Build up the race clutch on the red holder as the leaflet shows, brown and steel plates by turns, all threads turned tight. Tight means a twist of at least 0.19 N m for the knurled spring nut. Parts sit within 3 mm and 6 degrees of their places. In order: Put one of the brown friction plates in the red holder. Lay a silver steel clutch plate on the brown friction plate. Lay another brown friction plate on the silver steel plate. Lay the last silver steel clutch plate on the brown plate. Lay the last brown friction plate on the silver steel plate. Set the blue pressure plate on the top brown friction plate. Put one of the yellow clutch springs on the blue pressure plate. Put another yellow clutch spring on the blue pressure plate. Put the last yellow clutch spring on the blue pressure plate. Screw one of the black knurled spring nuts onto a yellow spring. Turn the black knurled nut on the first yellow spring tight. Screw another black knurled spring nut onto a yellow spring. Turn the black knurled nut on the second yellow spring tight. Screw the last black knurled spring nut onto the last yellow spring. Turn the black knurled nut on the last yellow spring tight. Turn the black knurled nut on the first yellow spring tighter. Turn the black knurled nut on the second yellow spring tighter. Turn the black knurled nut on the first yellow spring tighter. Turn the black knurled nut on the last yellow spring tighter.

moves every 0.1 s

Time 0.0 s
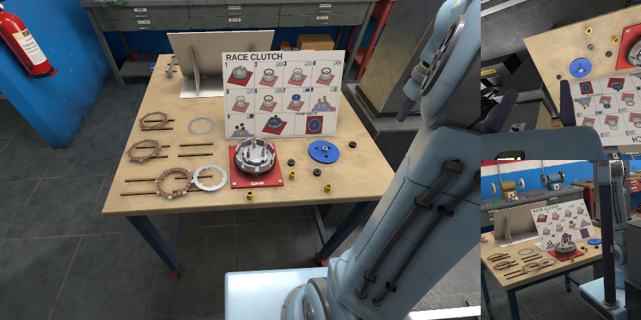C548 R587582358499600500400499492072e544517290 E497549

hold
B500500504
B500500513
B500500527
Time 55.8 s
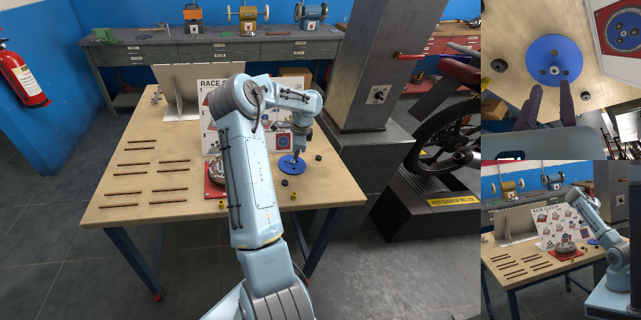C541 R544636417500600500517500599030e492556363 E460542

R498513501500514500500
R499514501500516500500
R499516501500512500500
R499517500500508500500
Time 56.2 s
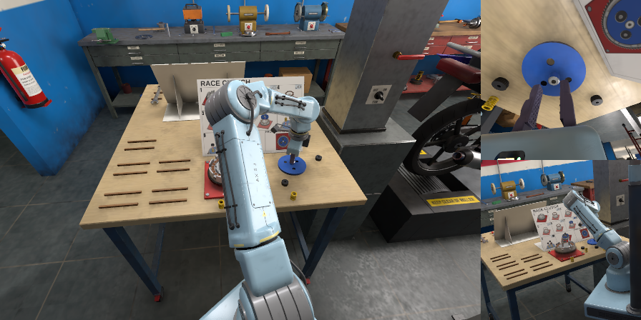C541 R544642418500600500536500593030e489561366 E460542

R499515500
R499511500
R500505500
hold
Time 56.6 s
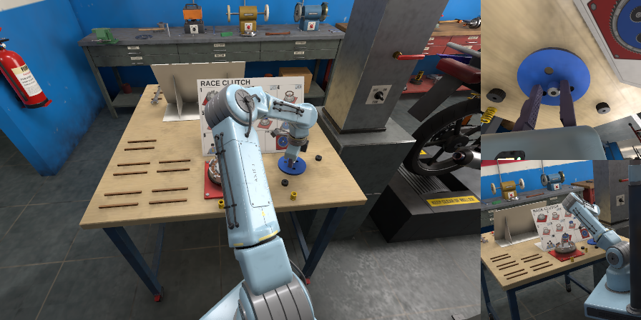C541 R543647418500600500540500592030e489563367 E460542

hold
R500500500500500500479
hold
hold
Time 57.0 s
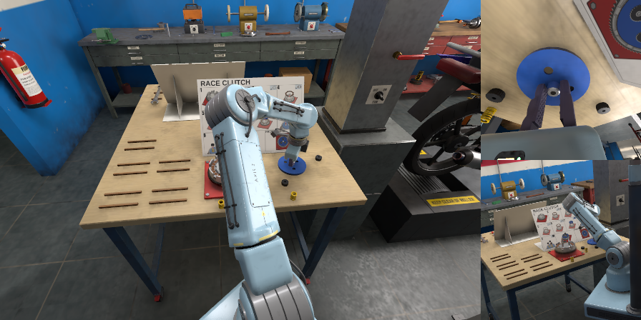C541 R543647418500600500540500592018e489563367 E460542

hold
hold
hold
R498489500
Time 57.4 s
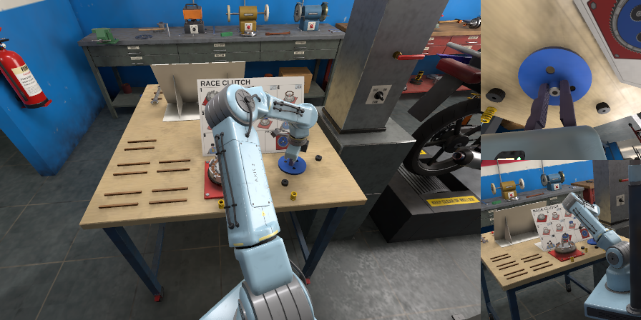C541 R543647418500600500540500592018e489563367 E460542

R495477500500498500500
R485466501500493500500
R475463501500489500500
R464468501500485500500
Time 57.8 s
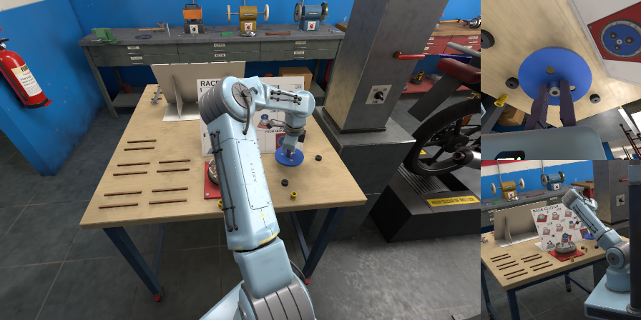C541 R537634418500600500531500595018e486556361 E460542

R458477501500482500500e479485480
R456483500500481500500e479487480
R457485498500481500500
R459485494500482500500
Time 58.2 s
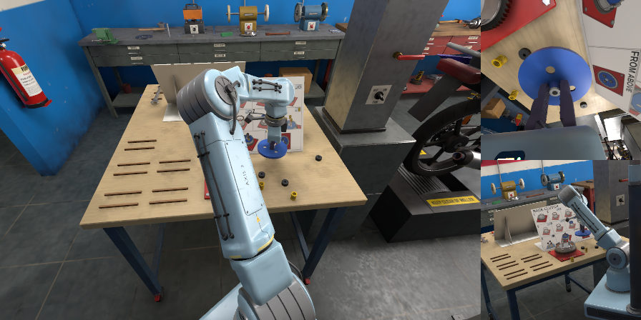C541 R519626417500600500504500600018e478549352 E460542

R458485492500481500500
R459484489500481500500
R461485487500481500500
R461485483500481500500
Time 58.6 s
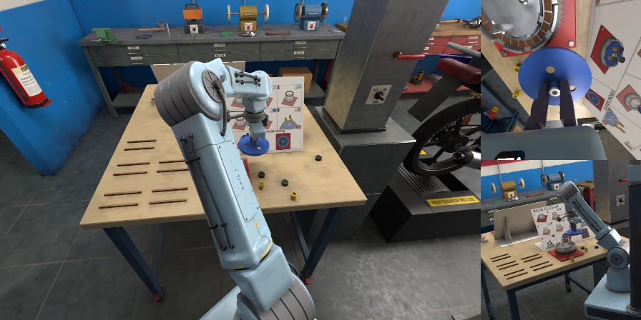C541 R501619412500600501475499597018e473542340 E460542

R463485480500482500500
R463486478500482500500
R466489478500483499500
R471496481499485499500
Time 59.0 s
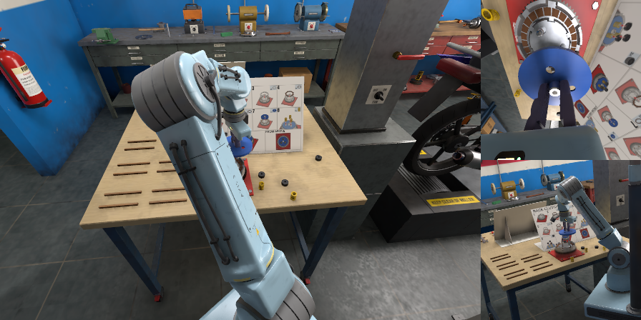C541 R486614402500600501450499587018e472534327 E460542

R477502485499488500500
R487507491500493500500
R494508496500497500500
R498506499
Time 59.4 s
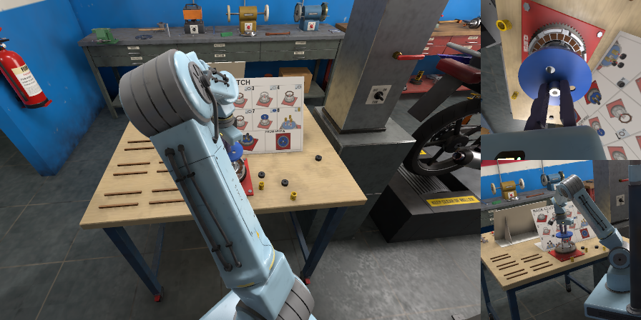C541 R479616398500600501440500580018e471533323 E460542

hold
hold
hold
hold
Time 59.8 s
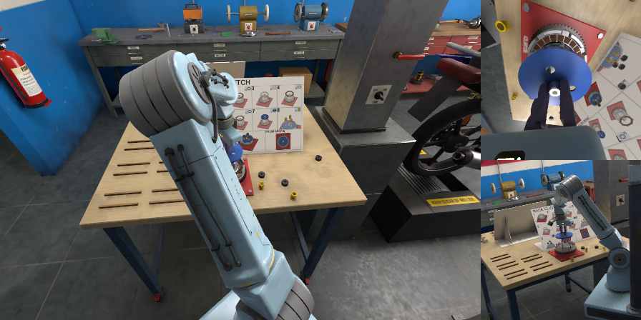C541 R479617398500600500440500580018e471533323 E460542

R500508500501500501500
R500517500
R499522499e492508507
R499521499e491508508
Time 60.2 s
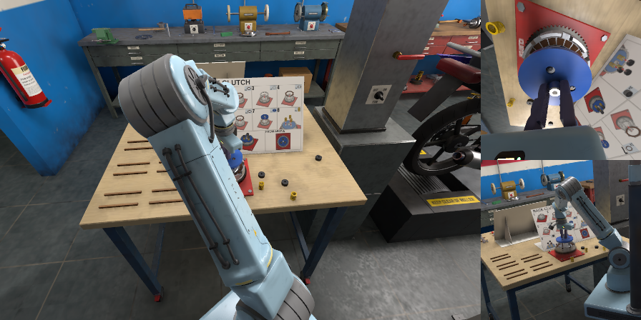C541 R479624398499600501440499580018e469535325 E460542

R499520500e494507508
R501519500e496507508
R500516500e496506506
R500510500e497504505
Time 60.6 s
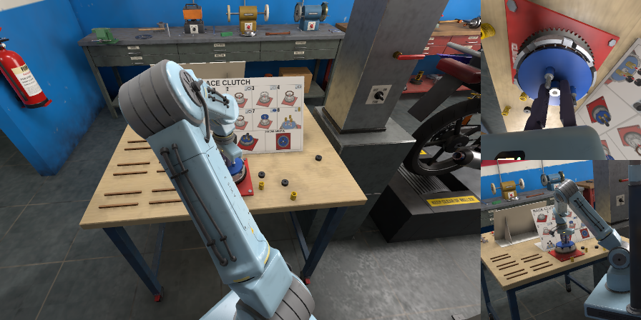C541 R479632398499600501440499580018e467538328 E460542

R501505500
R500501499
hold
hold
hold
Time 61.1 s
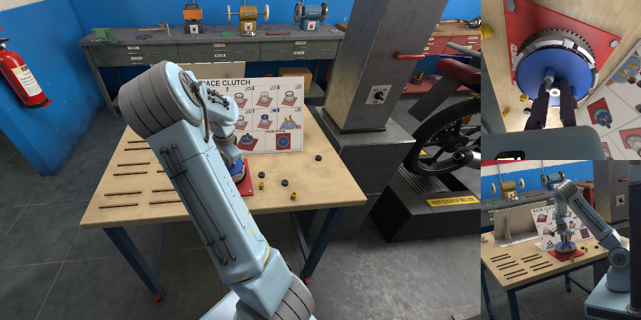C541 R479632397499600501440499580018e466539329 E460542

R500500500500499500510
R500500500500499500509
R500500500500500500500
hold
hold
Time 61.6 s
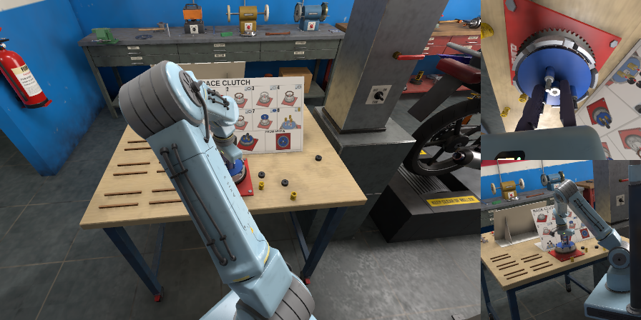C541 R479632397499600501439499580027e466539329 E460542

hold
R500490501
R499479502
R499469501
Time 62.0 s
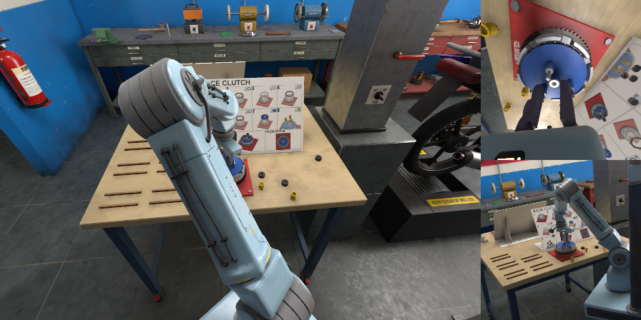C541 R479626398499600501439499580027e467537327 E460542

R499465498500500500505
R499474491500497500500
R498488483500494500500
R496508472499491500500
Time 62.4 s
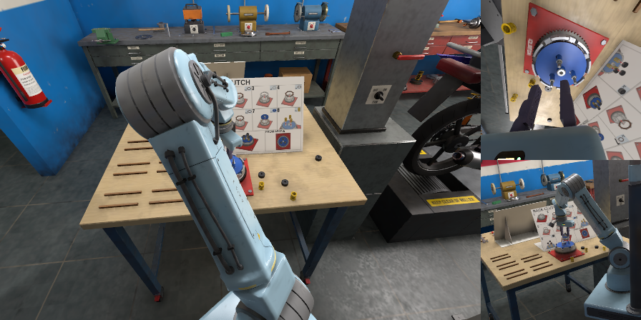C541 R478618393499600501435499576032e472532320 E460542

R495522462499488500500
R494529458499487500500
R495529459500487499500
R495526464500488499500
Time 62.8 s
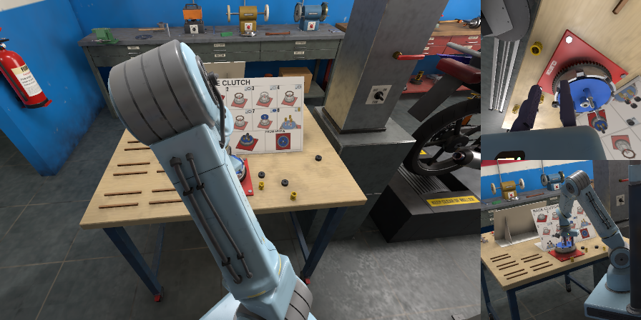C541 R476630375500600501421499562032e474528313 E460542

R496520471499491500500
R498514480499494500500
R499508488500496500500
R499504494
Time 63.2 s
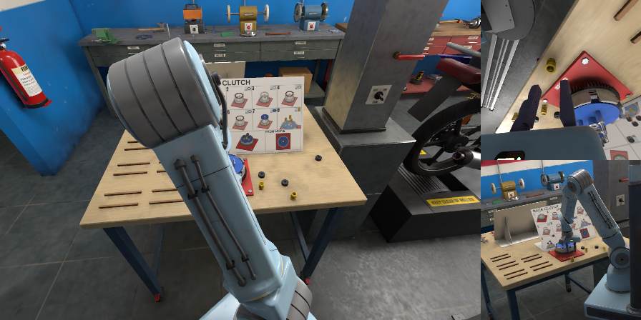C541 R476635367500600500416499555032e476526310 E460542

hold
hold
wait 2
R499509497
R499518494
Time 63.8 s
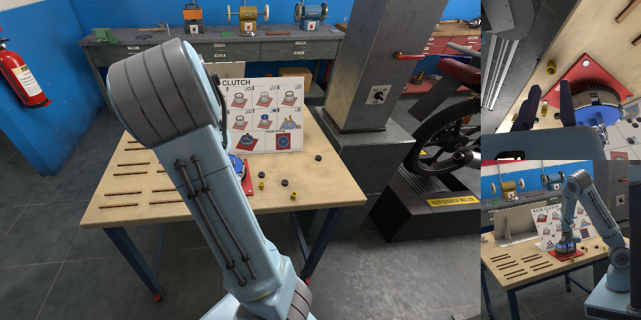C541 R475637367499600500416499555032e475527311 E460542

R499522495499500499500
R500521497
R500516499
R501511500
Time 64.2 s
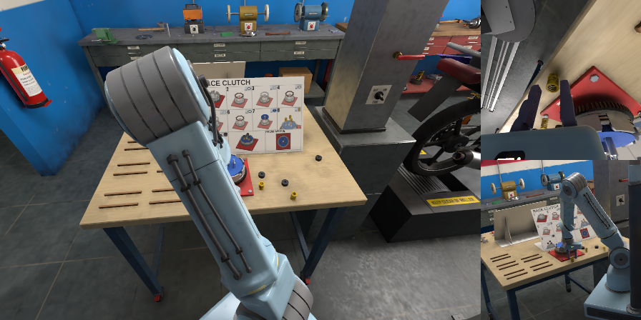C541 R475645365500600499416501555032e471530316 E460542

hold
R500502500
hold
hold
R500499500500500500480
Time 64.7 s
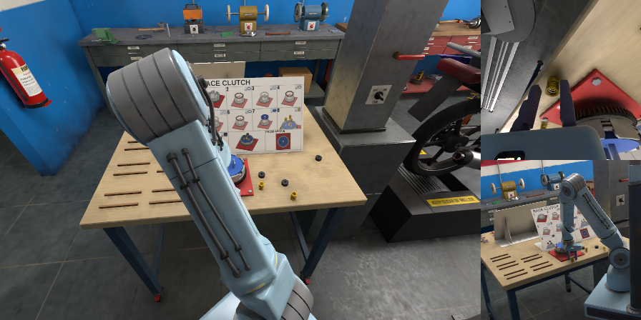C541 R475647365500600499416501555032e470531317 E460542

hold
R500500500
hold
hold
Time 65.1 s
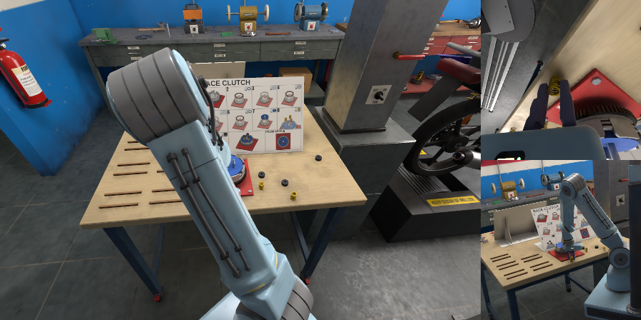C541 R475647365500600499416501555019e471531317 E460542

hold
hold
R500500500500500500490
hold
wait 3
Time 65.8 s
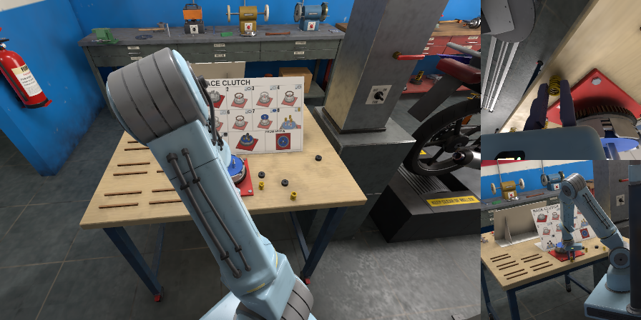C541 R475647365500600499416501555018e471531317 E460542

R500489501500499500500e501496491
R502477503
R506466508500496500500
R509460517500493500500
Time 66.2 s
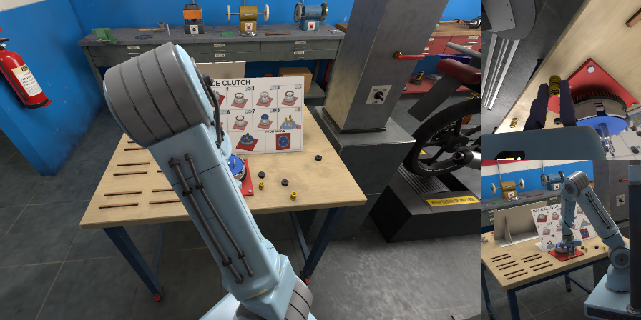C541 R477638367500600500415500552018e474527311 E460542

R510461526500492500500
R508464534500492500500
R505469540500492500500
R502472544500493500500
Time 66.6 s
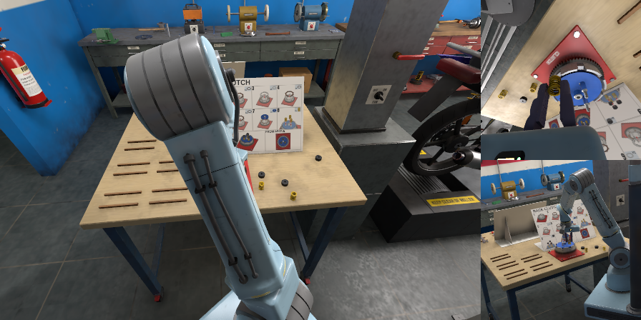C541 R479622381500600499409500541018e479526313 E460542

R500477544500494500500
R498481543501495500500
R498490538501496500500
R498499531500496500500
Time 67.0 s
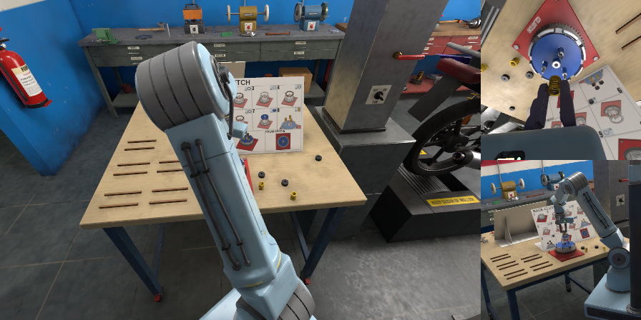C541 R479614399501600500406501534018e476531324 E460542

R499506518
R500508507
R500505501
hold
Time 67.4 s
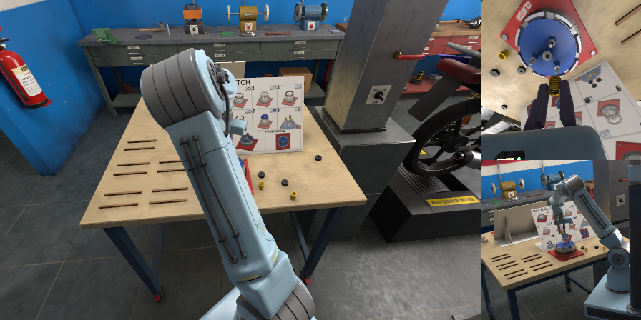C541 R478616404500600500405501532018e475534329 E460542

R499500500
hold
hold
hold
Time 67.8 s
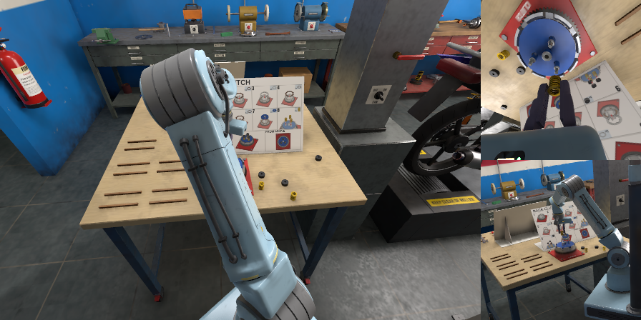C541 R478616404500600500405500532018e475534329 E460542

R499510500
R498521500
R499527500
R500526499e492509508
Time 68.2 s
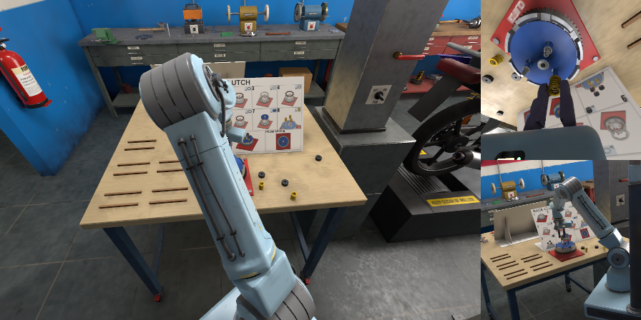C541 R478625404500600499405500532018e473536331 E460542

R501520500e493507506
R500513500e496504504
R500506500e499502502
R500502500e500501500
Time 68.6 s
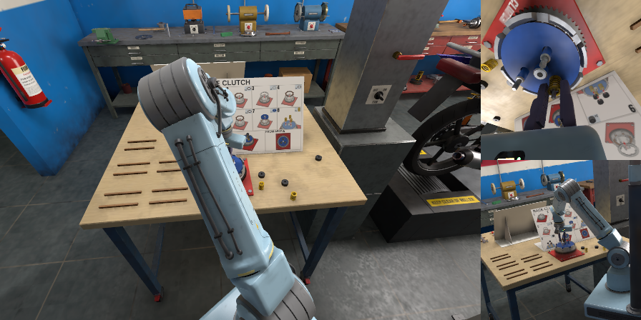C541 R478630404500600500405500532018e471538333 E460542

hold
hold
R500500500500500500510
R500500500500500500509
hold
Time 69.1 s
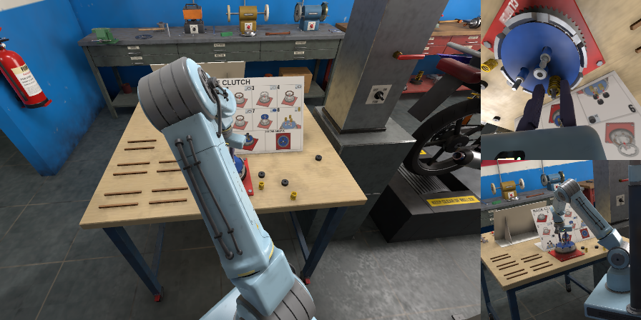C541 R478630404500600500405500532028e471538333 E460542

hold
hold
hold
R500492500
R500484501500500500505
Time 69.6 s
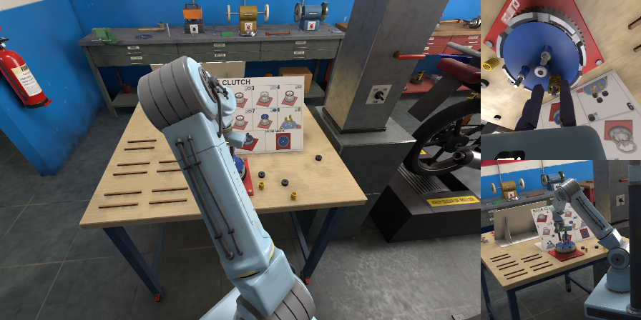C541 R478627404500600500405500532028e471538333 E460542

R506477501
R514477501
R526489499
R534505498
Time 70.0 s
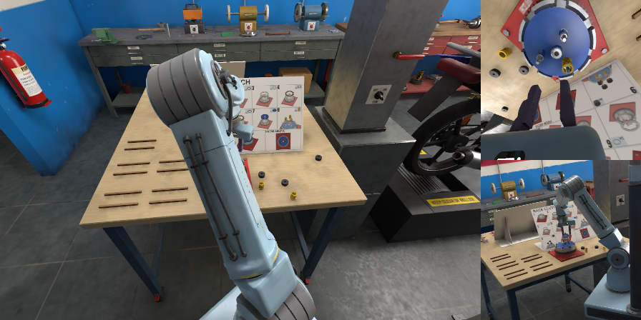C541 R486621404500600500405500532032e476535331 E460542

R539516492
R539520483
R535521475
R531521471501500500500e512493495
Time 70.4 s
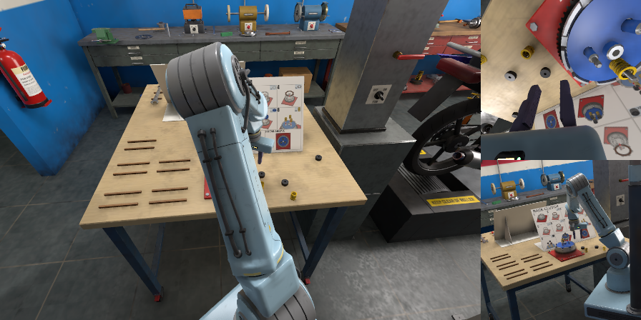C541 R502630396500600500405500532032e483533332 E460542

R524517472e509493494
R517512477
R511509483
R506505490
